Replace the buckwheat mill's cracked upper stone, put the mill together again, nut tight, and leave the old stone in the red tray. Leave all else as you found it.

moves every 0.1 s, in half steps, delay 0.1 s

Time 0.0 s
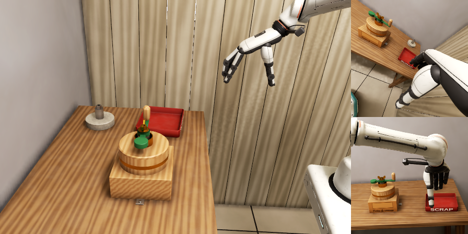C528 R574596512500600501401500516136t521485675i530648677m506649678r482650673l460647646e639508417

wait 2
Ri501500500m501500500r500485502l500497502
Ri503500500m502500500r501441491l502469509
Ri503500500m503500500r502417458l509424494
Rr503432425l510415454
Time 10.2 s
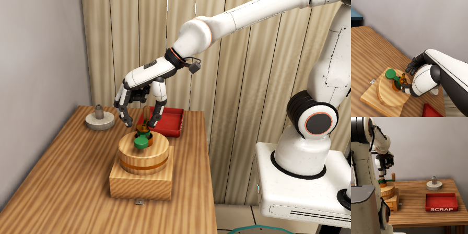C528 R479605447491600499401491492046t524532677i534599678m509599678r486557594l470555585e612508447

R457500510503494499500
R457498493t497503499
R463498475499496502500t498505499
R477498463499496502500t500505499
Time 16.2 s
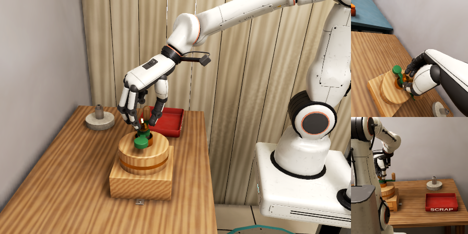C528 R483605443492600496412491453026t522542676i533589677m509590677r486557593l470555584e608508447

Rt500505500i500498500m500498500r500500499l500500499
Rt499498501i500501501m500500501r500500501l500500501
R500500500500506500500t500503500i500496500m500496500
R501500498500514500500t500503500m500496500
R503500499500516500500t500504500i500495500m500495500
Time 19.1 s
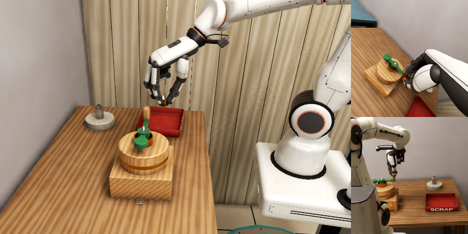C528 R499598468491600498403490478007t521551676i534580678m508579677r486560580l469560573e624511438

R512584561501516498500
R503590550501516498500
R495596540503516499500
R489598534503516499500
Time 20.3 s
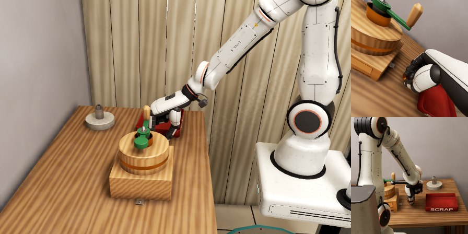C528 R494648487491600500400491503007t521551676i534580678m508579677r486560580l469560573e590510457

hold
hold
R501512498502500501500
R502522497503500499500
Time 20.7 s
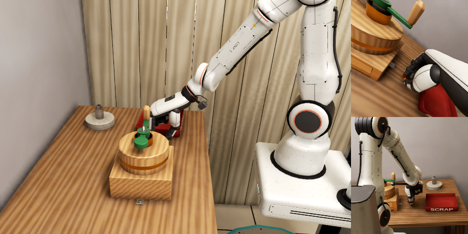C528 R494648487491600500400491503007t521550676i534580678m508578677r485561580l469560573e590510457

R503524499503500499500
R502518501t501511497i499494498m500496498
R503512499t500504499i500498499m500499499
R503506499t500499500i500501500m500501500
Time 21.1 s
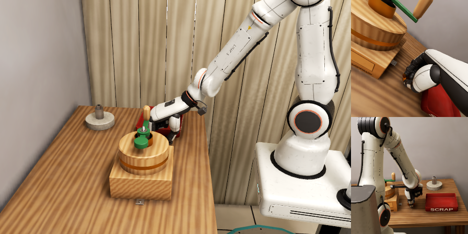C528 R494653487491600502400491503008t521550676i534580678m509579677r485561580l469560573e587511459

Rt500498500i500501500m500501500
Rt500497500i499502500m500501500
Rt500496501i499502500m500502500
Rt500492501i500507500m500507500r500499502l500499502
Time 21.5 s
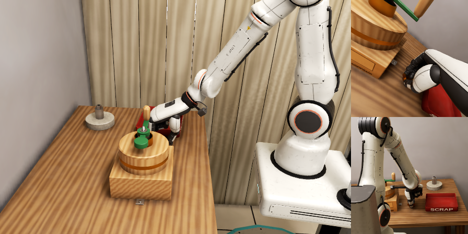C528 R494653486491600502400491503011t521550676i534583678m509581678r485561580l469560573e586511459

Rt500485501i500513500m500514500r500498506l500500504
Rt500481501i500512500m500513500r500498505l501498505
Rt500487501i500501500m500501500r500498509l502497508
R504494501t500484501i500501500m500501500l502496505
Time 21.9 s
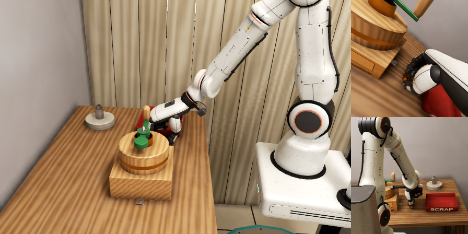C528 R494653487491600502400491503032t521542675i534595678m509595678r485558585l469558577e586511459

R504480501t500483501i500503500m500503500r500499506l501498504
R503456499500504500500t500489501l500500503
R504438498498508499500t500504500i500502500r500500502l500500502
R505434496498510499500t500509500
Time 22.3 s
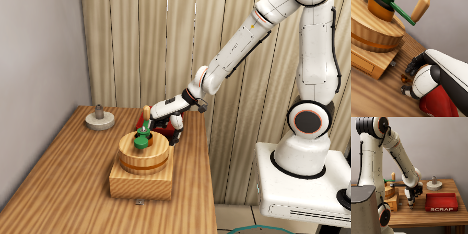C528 R495647486492600502400491505050t521526677i534597678m509597678r486557593l469556584e594509454

R505438496498512499500t500508500r500500501
R506444494499512497500t500504500
R505446496499510497500
R505448496498512499500
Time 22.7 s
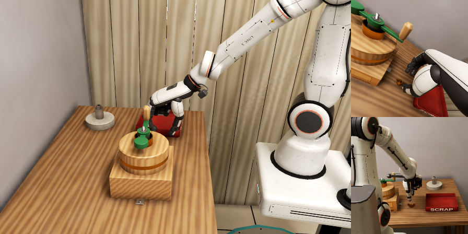C528 R496634485493600502401492514041t522535677i534597678m509597678r486557594l469555584e606508447

R503448495498512499500
R503448495499512497500
R505448496499512497500
R504446493499514497500
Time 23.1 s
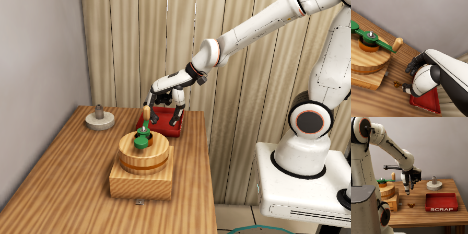C528 R497623484493600502403493523041t522535677i534597678m509597678r486557594l469555584e615509443

R506436492499516497500
R504428491499518497500
R504418486498522496500
R502408482498524496500
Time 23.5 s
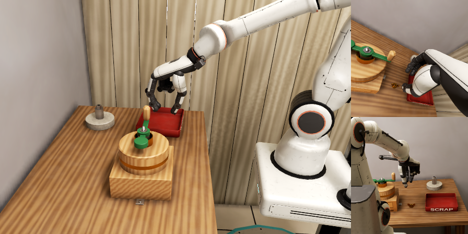C528 R498608482495600502406494535041t522535677i534597678m509597678r486557594l469555584e625511441

R500398478499526497500
R499400473498528496500
R491408463499526494500
R481422449499524494500
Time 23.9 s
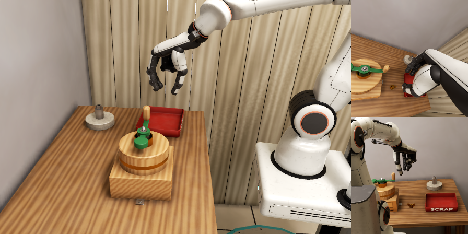C528 R498587477496600501416496553041t522535677i534597678m509597678r486557594l469555584e631512444

R470460441498522496500
R459508436496520495500
R458546441496518495500
R462562453498516496500
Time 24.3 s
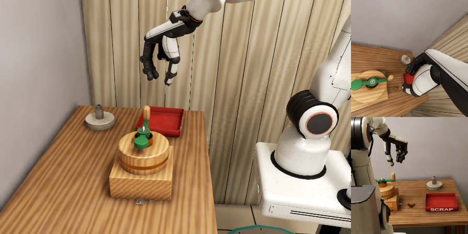C528 R491582465499600501426498567041t522535677i534597678m509597678r486557594l469555584e620509449

R473556468498512499500
R482540481498508499500
R492520490
R498508496
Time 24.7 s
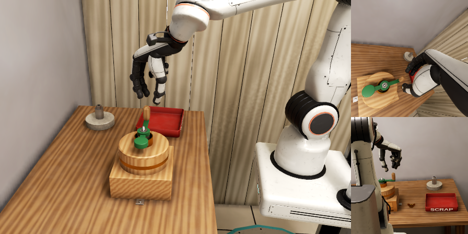C528 R485592459500600501432500573041t522535677i534597678m509597678r486557594l469555584e611508449

hold
hold
R496506509t500503500i500496500m500497500
R490516515t500505500i500494500m500495500
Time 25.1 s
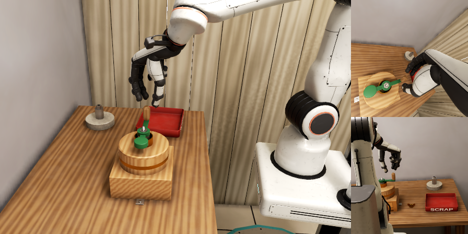C528 R485593459500600500432500573039t522536677i534596678m509597678r486557594l469555584e611508449

R490532515i500494500
R492544512t500504500i500494500m500495500
R496548507t500504500i500494500m500495500
R498542503t500504500i500494500m500495500
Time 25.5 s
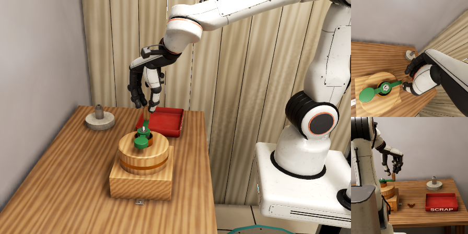C528 R483602461501600500432500573026t522542677i534588678m509590678r486557594l469555584e607508448

R502532501t500504500i500494500m500495500
R502520501t499504500i500494500m500495500
Rt499504500i500494500m500495500
Rt500501500i500494500m501500500
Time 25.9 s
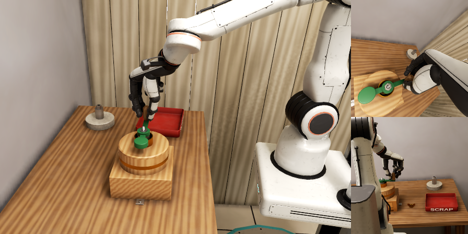C528 R483607461500600500432500573016t521546677i534580679m509585678r486557594l469555584e605508448

Rt500499500i500493500m500501500
Rt500508498i499496498m500496498
R502500501t502521494i498492496m499489496r500501496l501501497
Rr500500496l501501496
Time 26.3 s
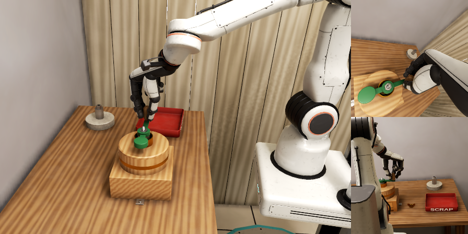C528 R483607461500600500432500573011t521547677i534576678m509584678r486557593l470556583e605508448

Rt502522493i498493497m499489496r500500496
Rt503525491i498492496m499487494r500500496l501501496
Rt503528490i497490496m499485494r500501496
Rt504532488i497489496m500484493r500501496l501501497
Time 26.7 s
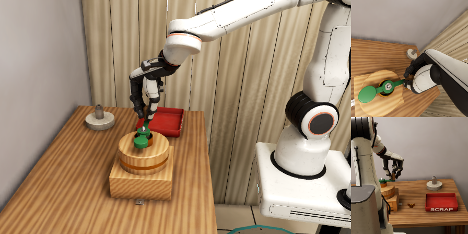C528 R483607461500600500431500573009t521549676i533574677m508584678r486557587l470557578e605508448

R501498503499500502500t504535486i497488495m500482491r500501496l500501497
R502498504492500504500t504537485i497487494m499481491r500501496l500501497
R503496507485500504500t504536485r500501496l500501497
R503494507482500505500r500501497l500501497
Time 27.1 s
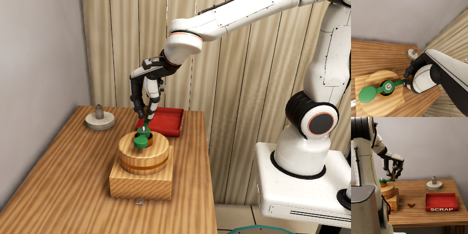C528 R483607461498600495431503573008t521549676i533573676m508584678r486558582l470559574e607508448

R503492507482500505500
R501490506488502504500i497489496r499502498
R501488503
R502484501499500502500
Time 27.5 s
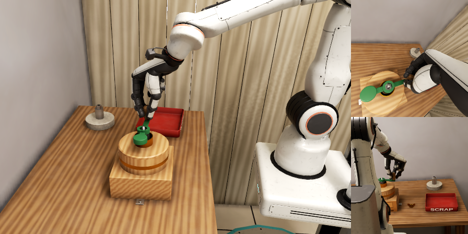C528 R483606461496599487432507573008t521549676i533573677m508584678r486560580l469559572e609508448

R502480501
R502476501
R500472500
R500460500
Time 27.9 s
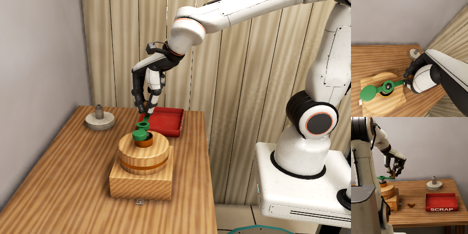C528 R483601461495599487431506573008t521550676i533573677m507584678r485560580l469559572e611508448

R498452503
R486456514497502501500i497489495m500480490r500501499
R468466529498504499500
R448488549498506499500
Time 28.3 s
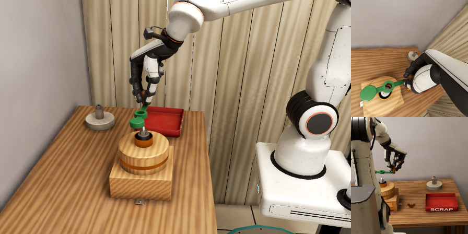C528 R479593464495599487433507574008t521549676i533573677m508584678r486561579l469559572e609508448

R434508559498506499500
R433532561499508502500
R438550557501510503500
R445568550501510503500
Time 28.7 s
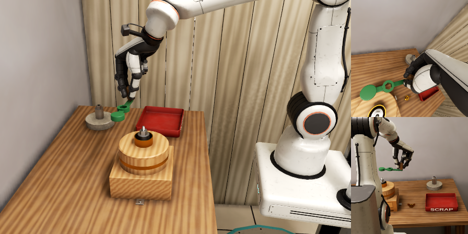C528 R465599477496599486437508577008t522549676i533573677m508584677r486561579l469559572e591509450

R451576544501510503500
R459582540501510503500t502536485i497490495
R465586534501510503500
R469592528501510503500
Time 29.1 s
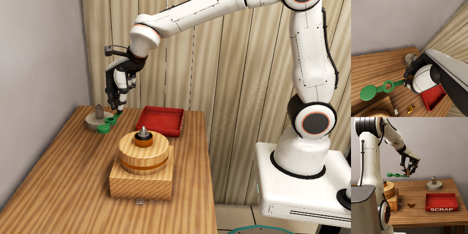C528 R455617486495599487443508581008t521550676i532573677m508584677r486561579l469559572e575513453

R476594522501510503500
R483588518501508503500
R489576512501506503500
R496556507501504503500
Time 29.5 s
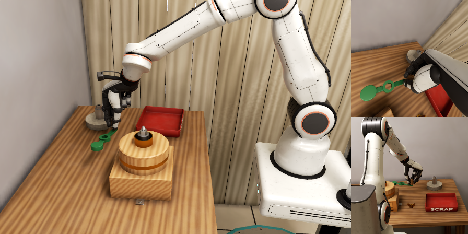C528 R450636490494599487447508585008t521550676i532573677m508584677r486561579l469559572e563519456

R500536500
R503514499501502503500
R503502499
hold
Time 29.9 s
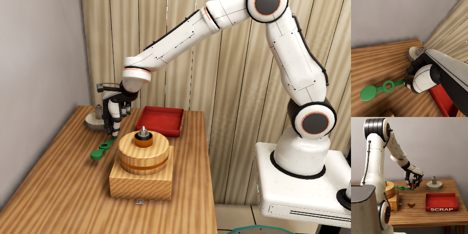C528 R449641490493599488448507585008t521550676i532573677m508584677r486561579l469559572e560521456

hold
R502504497503500499500
R504514493506500499500
R504526493507500497500
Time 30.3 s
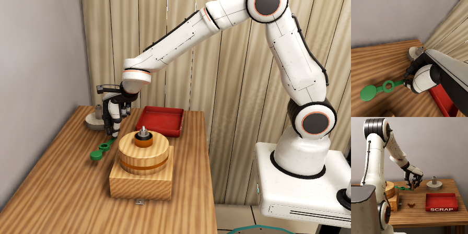C528 R450643490494599490449505586008t521550676i532573676m508584677r486561579l469559572e559521455

R501530496507500497500t502535485i498490496m500479490
R501528498
R503520499503500499500t501527490i499493497m500484493
R503510499504500498500t500509497i499498499m499494498
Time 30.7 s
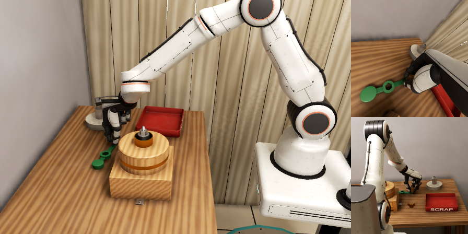C528 R450649489495600495449502586008t521550676i533573677m509585678r486561579l469559572e555524455

R501506498505500496500t500499500i499501500m499500500
Rt500499500i499502500m500501500
Rt500499500i500502500m500501500
Rt500498500i500503500m500501499
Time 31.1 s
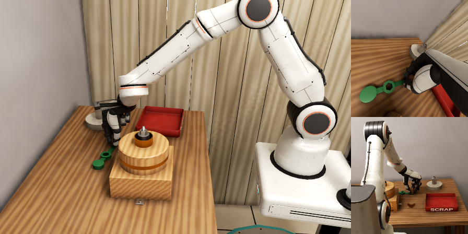C528 R450650489497600497449501586012t521547676i532575676m508587678r486561579l469559572e554524454

Rt500495500i500509500m500505499r500499502l500499502
R503500499t501489500i502520501m501512499
Rt501490500i501520501m501512500r500497508l501497507
Ri501512501m501506500r500498506l501498504
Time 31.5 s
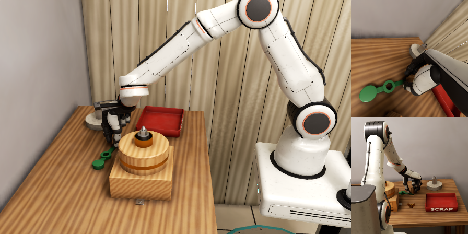C528 R450651489497600497449501586036t521538676i534593677m508597677r486559583l469558575e554524454

Rt500499501i500502501m500499501l501498508
R502488501t500495501i500505501m500503501r500500503
R502472501t500490500i500510500m500509500r500500503l501499505
R501450496t500485500i500515500m500515500r500500503
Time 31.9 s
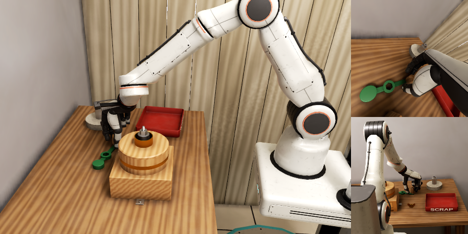C528 R450648489497600497449501586049t521531677i534602678m509602678r486558589l469555583e555523454

R499430487i500511500r500500503
R501420467501500498500i500506500r500500503
R503418442501502498500r500500503
R506422422501504498500
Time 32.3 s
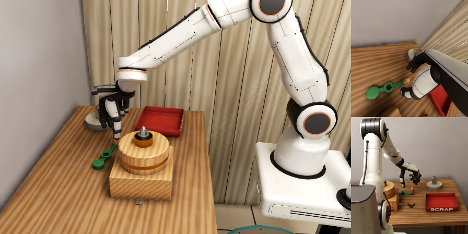C528 R450632482497600497449501586071t521520677i534613678m509613678r486558593l470555584e563519451

R511428416
R519434411501502496500
R530440409501504496500
R541448410499504497500
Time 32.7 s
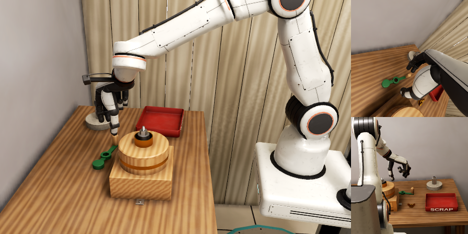C528 R453617463498600499452500588072t521520677i534613678m509613678r486558594l470555584e570515445

R554454413499504497500
R568464420
R580472428499502497500
R588482444501504496500
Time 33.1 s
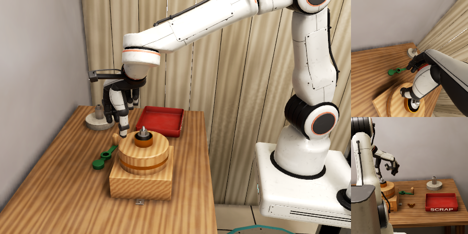C528 R467609446498600500454499589072t521520677i534613678m509613678r486558594l470555584e582511442

R589490461
R576496476
R556498489498502496500
R532500495
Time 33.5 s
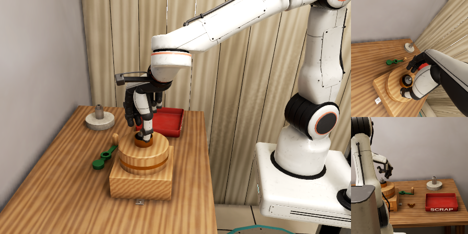C528 R483608439499600500456499590072t521520677i534613678m509613678r486558594l470555584e594509444

R513502499
hold
hold
R501500503500500500500
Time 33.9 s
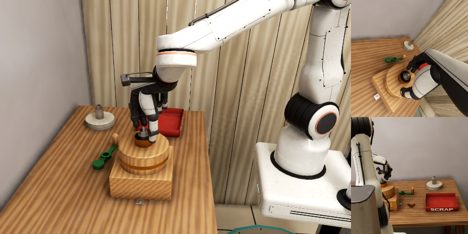C528 R484608439500600500456500590072t521520677i534613678m509613678r486558594l470555584e594509444

hold
R501500503t500504500i500496500m500497500
R497506512t500506500i500495500m500495500
R493516522i500495500m500495500
R494530520t500505500i500495500m500495500
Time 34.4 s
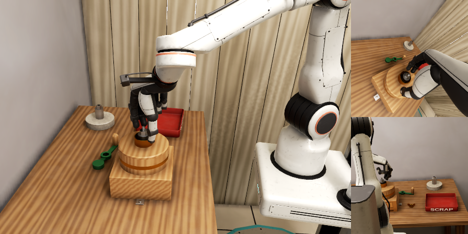C528 R484609441500600500456500590064t521524677i534609678m509609678r486558594l470555584e593509444

R496540514t500504500i500495500m500495500
R498534506t500504500i500494500m500495500
R501522503t500505500i500494500m500495500
R502508501t500505500i500494500m500495500
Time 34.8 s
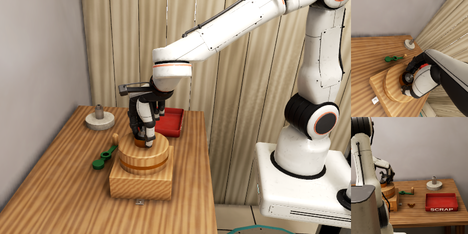C528 R483617443500600500456500590053t521529677i534602678m509603678r486558594l470555584e590509443

Rt500500499i500499500m500495500
Rt500507498i499496499m500498499
Rt501520496i499491498m500493497r500500497l500501497
Rt502531493i498485497m500488496r500500496l501501496
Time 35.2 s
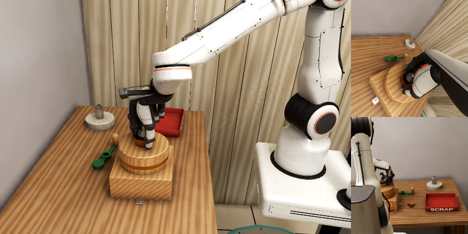C528 R483618443500600500456500590049t521530676i534600678m509600678r486558593l470555583e590510443

Rt503533492i498484496m500486496r500500496
Ri498483496r500500496l501501496
R502492501r500500496
R502482501m500486495r500501496l501501497
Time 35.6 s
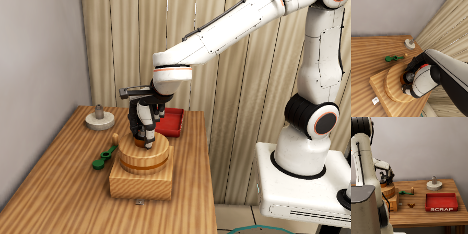C528 R483617443500600500456500590047t521532677i534600678m509600678r486558587l470557578e590509443

R502468501r500501496l500501497
R502452501
R502430501r499501496l500501497
R501412503
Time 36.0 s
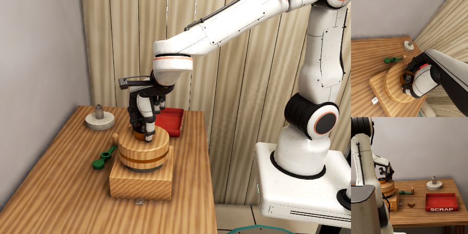C528 R483608443500600500456500590047t521532677i534599678m509600678r486559583l470558575e594509444

R499398502r499501497l500501498
R500396500
R492406497r500502498l500501499
R478424493
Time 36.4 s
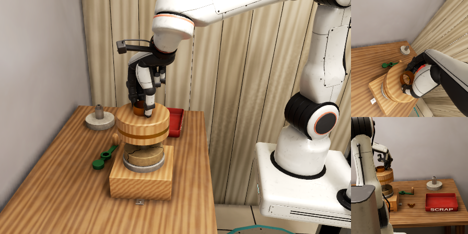C528 R482587443500600500456500590047t521532677i534599678m509600678r486560580l469559573e598508446

R448448484
R421472474
R407504469
R409530470
